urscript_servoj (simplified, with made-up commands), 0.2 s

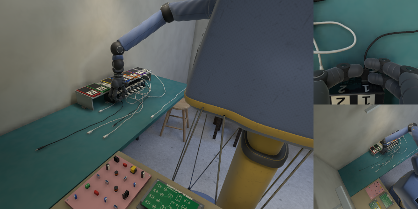R joints 85 32 -118 94 -56 -3 66, 745 -157 23, -2 8 -100, 9 99 8, 5, tips 0 -17 159, 15 7 161, -15 15 160. Torso joints 852. Base. Camera -7 686 629, 40 -77 -49, -87 -49 5
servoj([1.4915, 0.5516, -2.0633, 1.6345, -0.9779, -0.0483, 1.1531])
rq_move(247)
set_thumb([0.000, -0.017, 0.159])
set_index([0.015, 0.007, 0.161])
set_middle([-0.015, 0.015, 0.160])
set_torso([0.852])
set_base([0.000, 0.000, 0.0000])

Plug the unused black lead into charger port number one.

servoj([1.4958, 0.5350, -2.0643, 1.6069, -0.9951, -0.0318, 1.1492])
rq_move(255)
set_thumb([0.000, 0.003, 0.147])
set_index([0.015, -0.011, 0.150])
set_middle([-0.015, 0.000, 0.152])
set_base([0.000, 0.000, 0.0003])
